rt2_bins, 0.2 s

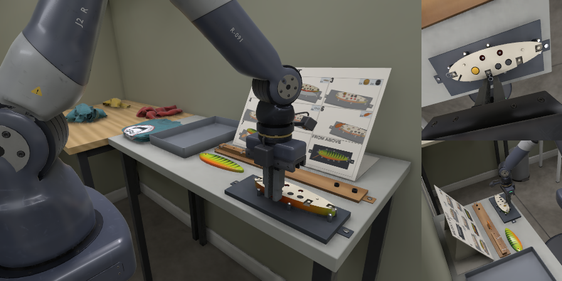R 437 -172 45, 0 0 -100, -1 -100 0, 10. Base. Camera 40 -438 332, 62 71 -33, 74 -67 -6

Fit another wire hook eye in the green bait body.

0 129 128 127 128 128 128 238 128 128 128
